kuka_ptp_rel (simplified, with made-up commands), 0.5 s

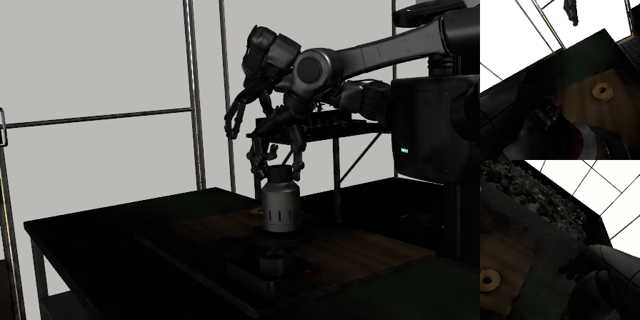R joints 91 62 -55 112 -104 93 -112, 558 -130 206, 0 0 -100, 100 0 0, 104, tips 9 -10 133, 25 112 135, 7 113 135, -11 113 131. L joints 107 72 -97 112 113 -43 -3, 635 182 152, -1 1 -100, -54 84 1, 64, tips 12 -11 134, 25 -91 135, 6 -91 136, -11 -44 71. Torso joints 543. Camera 1082 1142 351, -35 -92 -16, -93 36 -6

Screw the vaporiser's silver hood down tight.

R: PTP_REL {A1 0.03, A2 -0.01, A3 0.00, A4 -0.09, A5 0.03, A6 0.01, A7 -0.07}
L: PTP_REL {A1 9.97, A2 -3.05, A3 -14.91, A4 11.55, A5 -39.92, A6 -8.99, A7 77.21}
L: GRIP(64.1)
